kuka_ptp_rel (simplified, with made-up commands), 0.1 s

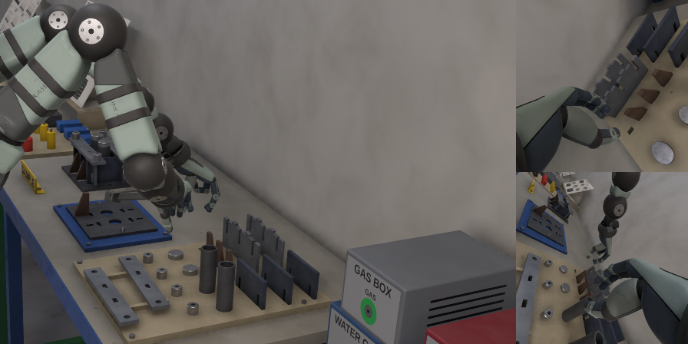R joints 144 8 -33 130 -69 1 -71, 438 -182 1043, 22 27 -94, 59 73 35, 30, tips 13 18 105, 20 61 105, 5 60 105, -8 34 56. L joints 126 -4 36 90 31 2 -3, 581 9 978, 0 0 -100, -99 15 0, 26, tips 13 -20 104, 20 -59 105, 5 -59 105, -8 -34 55. Torso joints 762. Base. Camera -121 -1508 1645, 46 83 -33, 88 -46 7

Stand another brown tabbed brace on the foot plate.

R: PTP_REL {A1 0.03, A2 -0.04, A3 0.01, A4 0.08, A5 0.01, A6 0.04, A7 -0.04}
R: GRIP(30.2)
L: PTP_REL {A1 -2.25, A2 -2.46, A3 -0.12, A4 -3.80, A5 1.79, A6 -1.05, A7 1.88}
